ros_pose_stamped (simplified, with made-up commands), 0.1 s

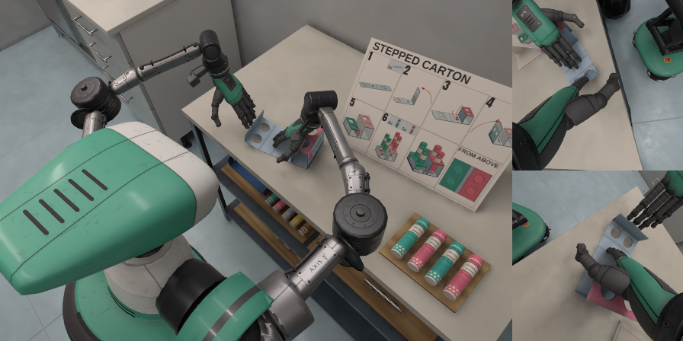R 579 11 22, 5 -33 -94, -9 94 -34, 64, tips 90 72 72, 27 143 96, 5 158 95, -18 145 97, -39 124 84. L 526 292 84, -12 49 -86, -21 84 51, 61, tips 90 -72 73, 27 -144 97, 5 -151 104, -18 -145 97, -39 -125 83. Base. Camera 59 -368 878, 37 44 -82, 65 -75 -10
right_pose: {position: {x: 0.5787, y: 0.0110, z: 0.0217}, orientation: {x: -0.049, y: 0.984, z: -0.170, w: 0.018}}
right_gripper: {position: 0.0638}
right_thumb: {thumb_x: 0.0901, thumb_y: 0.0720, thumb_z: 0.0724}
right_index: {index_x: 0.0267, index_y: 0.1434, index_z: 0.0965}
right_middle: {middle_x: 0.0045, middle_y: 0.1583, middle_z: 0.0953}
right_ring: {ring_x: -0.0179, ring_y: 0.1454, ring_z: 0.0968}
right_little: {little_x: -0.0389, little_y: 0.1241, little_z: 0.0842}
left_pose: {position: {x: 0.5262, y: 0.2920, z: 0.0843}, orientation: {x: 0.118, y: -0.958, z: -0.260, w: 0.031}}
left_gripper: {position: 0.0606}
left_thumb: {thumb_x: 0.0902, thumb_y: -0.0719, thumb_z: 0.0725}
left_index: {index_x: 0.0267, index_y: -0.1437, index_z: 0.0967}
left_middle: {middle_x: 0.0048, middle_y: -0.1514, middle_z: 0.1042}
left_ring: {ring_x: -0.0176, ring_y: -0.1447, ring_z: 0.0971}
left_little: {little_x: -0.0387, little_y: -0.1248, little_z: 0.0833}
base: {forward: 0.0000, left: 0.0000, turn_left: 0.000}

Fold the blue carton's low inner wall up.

right_pose: {position: {x: 0.5783, y: 0.0092, z: 0.0108}, orientation: {x: -0.051, y: 0.978, z: -0.204, w: 0.012}}
right_gripper: {position: 0.0488}
right_thumb: {thumb_x: 0.0905, thumb_y: 0.0718, thumb_z: 0.0724}
right_index: {index_x: 0.0267, index_y: 0.1435, index_z: 0.0962}
right_middle: {middle_x: 0.0017, middle_y: 0.1500, middle_z: 0.1051}
right_ring: {ring_x: -0.0179, ring_y: 0.1456, ring_z: 0.0961}
right_little: {little_x: -0.0388, little_y: 0.1246, little_z: 0.0832}
left_pose: {position: {x: 0.5289, y: 0.2838, z: 0.0749}, orientation: {x: 0.117, y: -0.958, z: -0.259, w: 0.032}}
left_gripper: {position: 0.0621}
left_thumb: {thumb_x: 0.0902, thumb_y: -0.0720, thumb_z: 0.0725}
left_index: {index_x: 0.0268, index_y: -0.1436, index_z: 0.0969}
left_middle: {middle_x: 0.0038, middle_y: -0.1554, middle_z: 0.0986}
left_ring: {ring_x: -0.0176, ring_y: -0.1452, ring_z: 0.0970}
left_little: {little_x: -0.0387, little_y: -0.1249, little_z: 0.0834}
base: {forward: 0.0000, left: 0.0001, turn_left: 0.000}
